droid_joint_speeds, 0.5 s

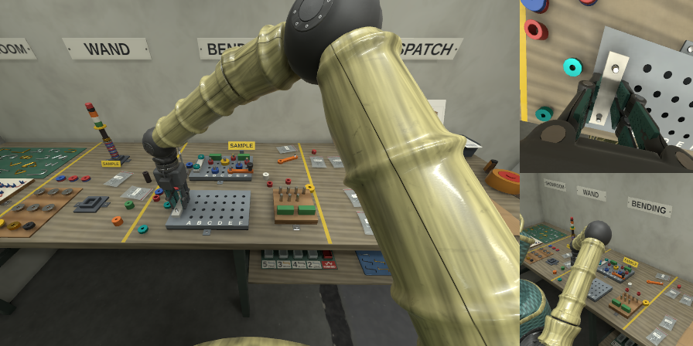R joints 131 -17 54 88 -38 -55 67, 591 348 830, 0 0 -100, 11 -99 0, 25. Torso joints 458. Base. Head 7 37. Camera 137 11 1321, 79 10 -60, 12 -99 0

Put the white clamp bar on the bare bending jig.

[-0.05, 0.02, 0.03, 0.00, -0.08, -0.02, 0.05, 0.98, 0.001, 0.000, 0.000, 0.000, 0.00, 0.00]
